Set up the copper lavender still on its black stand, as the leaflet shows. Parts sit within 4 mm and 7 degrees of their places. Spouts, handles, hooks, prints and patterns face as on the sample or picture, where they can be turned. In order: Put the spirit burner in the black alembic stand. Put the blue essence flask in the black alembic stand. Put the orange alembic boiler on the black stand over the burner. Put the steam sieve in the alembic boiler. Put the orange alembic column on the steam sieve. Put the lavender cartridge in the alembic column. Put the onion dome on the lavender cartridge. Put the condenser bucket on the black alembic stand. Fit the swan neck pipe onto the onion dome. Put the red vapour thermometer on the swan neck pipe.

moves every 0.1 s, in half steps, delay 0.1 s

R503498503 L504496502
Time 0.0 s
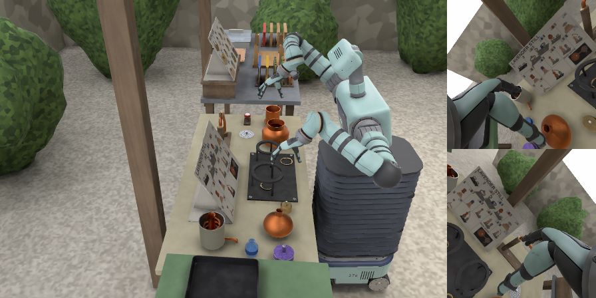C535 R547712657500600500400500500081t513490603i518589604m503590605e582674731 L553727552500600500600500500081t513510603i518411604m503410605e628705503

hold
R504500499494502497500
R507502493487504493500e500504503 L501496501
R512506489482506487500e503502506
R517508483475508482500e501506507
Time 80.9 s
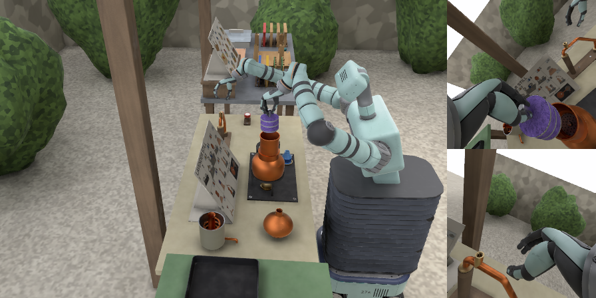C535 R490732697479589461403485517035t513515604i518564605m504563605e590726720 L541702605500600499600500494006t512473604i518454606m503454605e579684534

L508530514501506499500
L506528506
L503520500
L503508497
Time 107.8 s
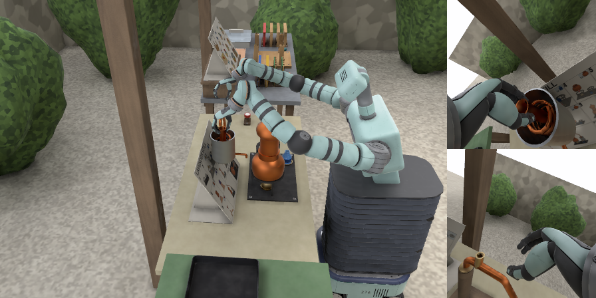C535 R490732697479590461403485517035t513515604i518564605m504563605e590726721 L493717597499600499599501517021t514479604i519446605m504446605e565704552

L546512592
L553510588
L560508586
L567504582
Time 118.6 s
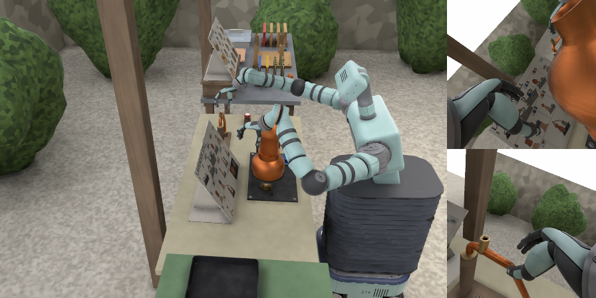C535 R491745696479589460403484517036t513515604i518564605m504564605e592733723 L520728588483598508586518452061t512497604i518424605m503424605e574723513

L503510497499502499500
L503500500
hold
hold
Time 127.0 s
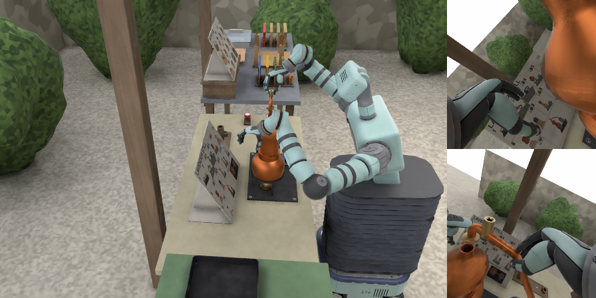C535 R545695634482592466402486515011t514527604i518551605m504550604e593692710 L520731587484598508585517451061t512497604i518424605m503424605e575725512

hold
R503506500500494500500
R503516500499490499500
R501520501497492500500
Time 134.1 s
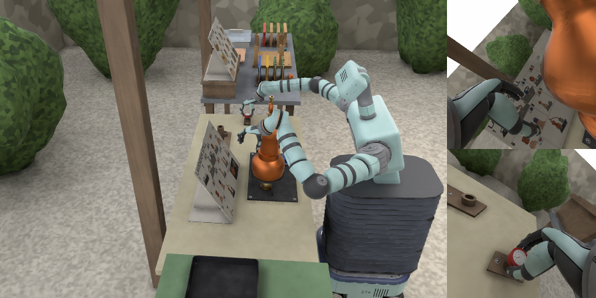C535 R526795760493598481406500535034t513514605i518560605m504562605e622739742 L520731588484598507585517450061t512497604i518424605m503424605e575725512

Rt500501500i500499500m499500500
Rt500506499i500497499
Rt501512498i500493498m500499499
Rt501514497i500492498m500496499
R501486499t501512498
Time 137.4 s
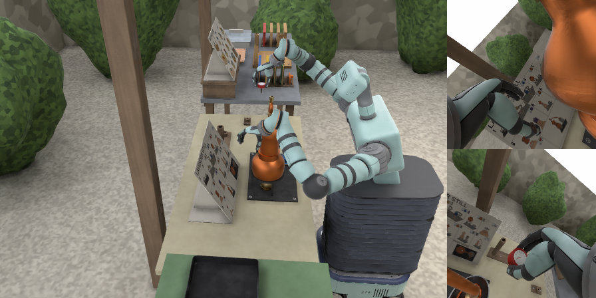C535 R537700665493598481407501536032t513516604i517559605m503561605e598695718 L520731588484598507585517451061t512497604i518424605m503424605e575725512

R513430415
R513432415500500500500
R513434415
R513438415
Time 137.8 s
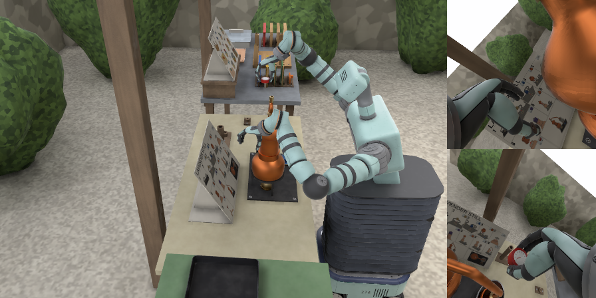C535 R539685646494598481407501536032t513516604i517559605m503561605e595681701 L520731587484598507585517451061t512497604i518424605m503424605e575725512

R513444418
R512454425
R510466435
R510480446
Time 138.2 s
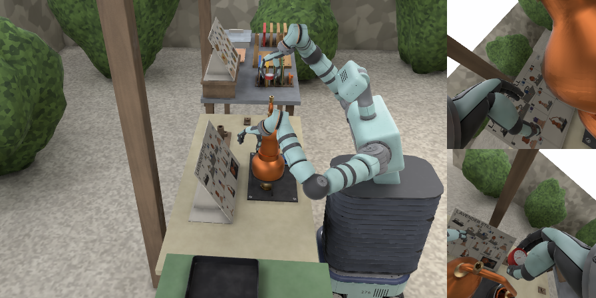C535 R541673627494598482407501536032t513516604i517559605m503561605e596672681 L520731587484598508585517451061t512497604i518424605m503424605e575725512

R510492458t500512498i500492499e493504457
R506506469
R505520479
R504522490
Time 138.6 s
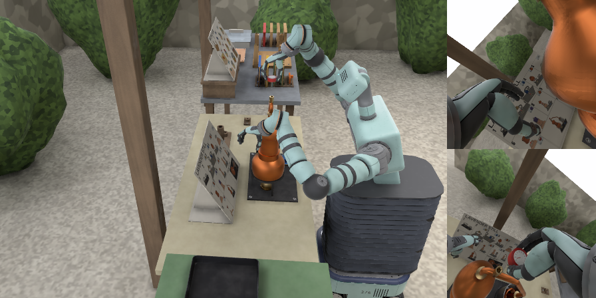C535 R543672617494598481407501536032t512516604i518559605m503561605e596670672 L520731587484598508585518451061t512497604i518424605m503424605e575725512

R504518499
R506510503
hold
R503496503
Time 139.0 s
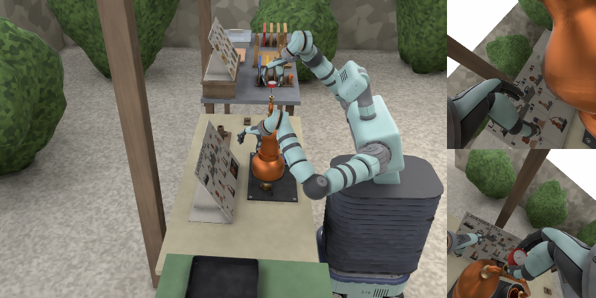C535 R543676615494598481407501536032t512516604i518559605m503561605e595672673 L520731587484598508585518450061t512497604i518424605m503424605e575725512

hold
R503498503
R504508502503500503500
R506516500503500506500
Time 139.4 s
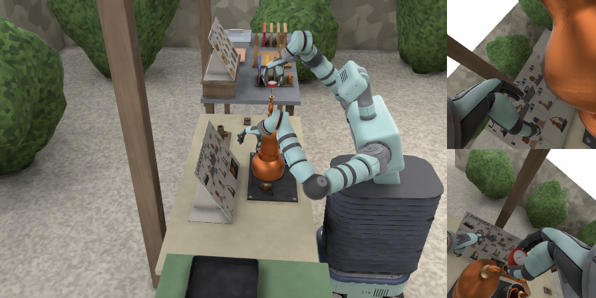C535 R543676615494598481407501535032t512516604i518559605m503561605e595672673 L520731587484598508585518451061t512497604i518424605m503424605e575725512

R504520502501500504500
R504520502
R503518503
R503516503
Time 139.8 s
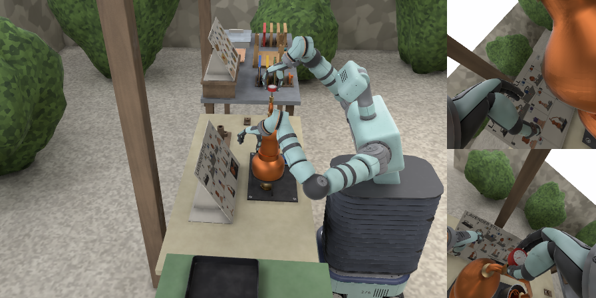C535 R543681615491598483407498536032t512516604i518559605m503561605e594673676 L520731587484598508585518451061t512497604i518424605m503424605e575725512

R504512502
R504510502
hold
hold
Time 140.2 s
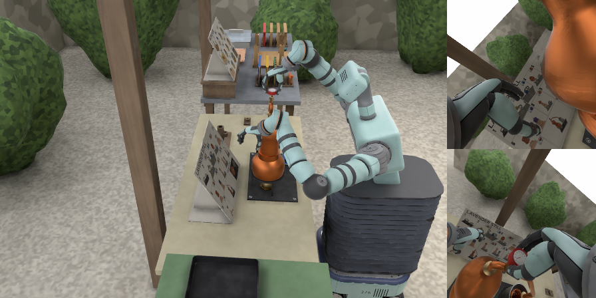C535 R543685615491598483407498536032t512516604i518559605m503561605e593674678 L520731587484598508585518451061t512497604i518424605m503424605e575725512

hold
hold
hold
R503500503501500501500t501506499i500496499m500498499
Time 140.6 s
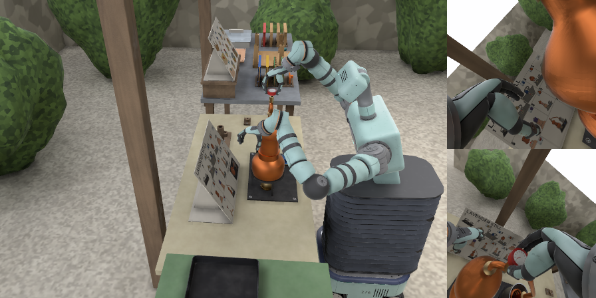C535 R543685615491598483407498536032t512516604i518559605m503561605e593675678 L520731587484598508585518451061t512497604i518424605m503424605e575725512

Rt499500500i500499500m500499500
Rt500499500i500501500m500501500
R501498501t500499500i500502500m500502500
Rt500498500i500503500m500503500
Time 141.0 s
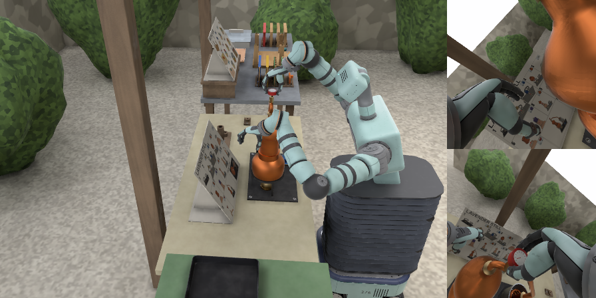C535 R543685615491598483407497535034t512514604i518560605m503561605e593675678 L520731587484598508585518451061t512497604i518424605m503424605e575725512

Rt500498500i500503500m500503500
hold
Rt500501500i500503500
hold
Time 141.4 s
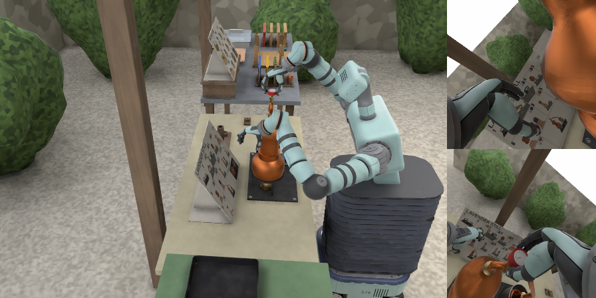C535 R543685615491598483407497536039t512512604i518563605m503564605e593675678 L520731587484598508585518451061t512497604i518424605m503424605e575725512

hold
hold
hold
hold
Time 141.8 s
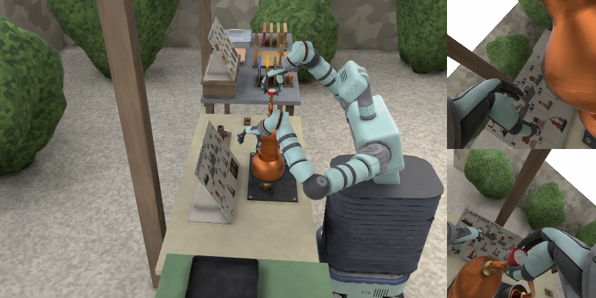C535 R543685615491598483407497536039t512514604i518565605m503565605e593675678 L520731587484598508585518451061t512497604i518424605m503424605e575725512

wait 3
R504500504
R506500506
hold
hold
R503494500t500499500i500501500m500501500
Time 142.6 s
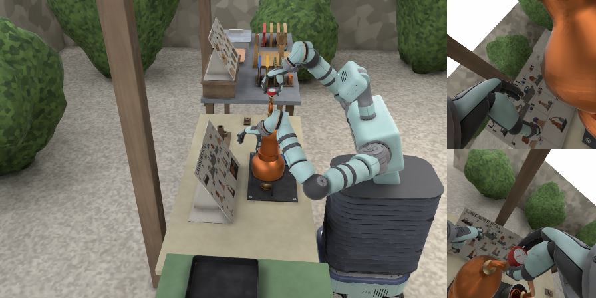C535 R543685616491598483407497536039t512514604i518565605m503565605e593675678 L520731587484598508585518451061t512497604i518424605m503424605e575725512

R501492499499500499500t500494500i500506500m500507500
Rt500492500i500508500m501509500
R503494500
R504486502
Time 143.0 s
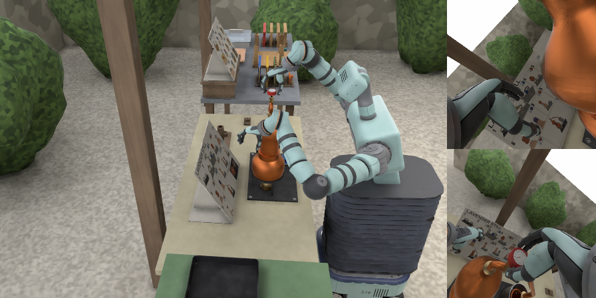C535 R543685615491598483407498536048t512509604i518570606m503570605e593674678 L520731587484598508585518451061t512497604i518424605m503424605e575725512

R503476503m500501500
R503468503
R504466502
R504474502
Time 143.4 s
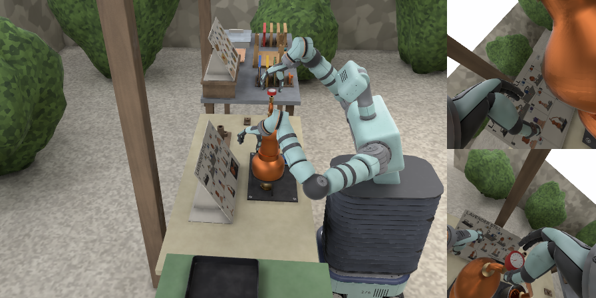C535 R543680615491598483407498535055t512506604i518573605m504574605e594673676 L520731587484598508585518451061t512497604i518424605m503424605e575725512

R503482503
hold
hold
hold
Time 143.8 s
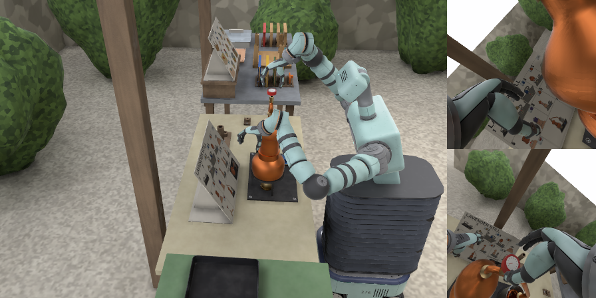C535 R543677615491598483407498535055t512506604i518573605m504574605e595671674 L520731587484598508585518451061t512497604i518424605m503424605e575725512

R503486509500498503500 L509492489t501500500m500501500
R504478516503496503500 L515488472
R505484531504496504500 L521482455
R506498547506494506500 L525478443
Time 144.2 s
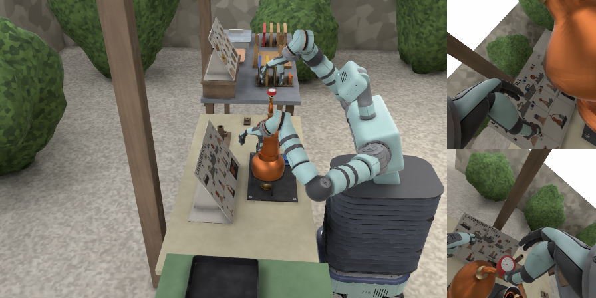C535 R543674618490598484406496534055t512506604i518573605m504574605e596671675 L522730583484598508585518451061t513497604i518424605m503424605e577724510

R505512567510490507500e486528566 L528478437
R504524579512486510500 L528478437
R504534585515484510500 L524480447
R505540586517482512500 L519482457
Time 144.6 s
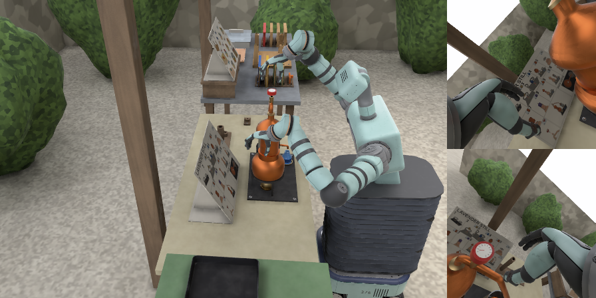C535 R543679633484598491404487525055t512506604i518573605m504574605e595676689 L527725569484598508585518451061t513498604i518424605m503425605e587721499

R505540581517484512500 L515486469
R504536574515486510500 L510490482
R504530560510490507500e502550554 L506494492
R503524547507494504500
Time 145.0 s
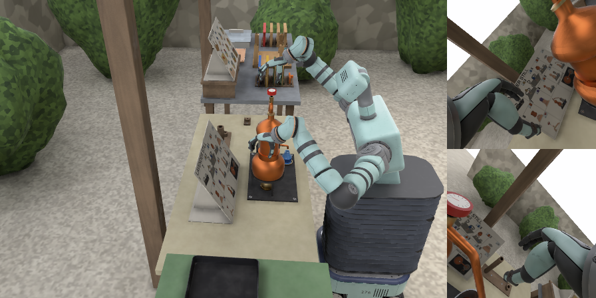C535 R543688650475597500404476511055t512506604i518573605m504574605e596686708 L530723563484598508585518450061t513498604i518424605m503425605e593719494

R501518533504496502500
R502510520503498500500
R504502510
hold
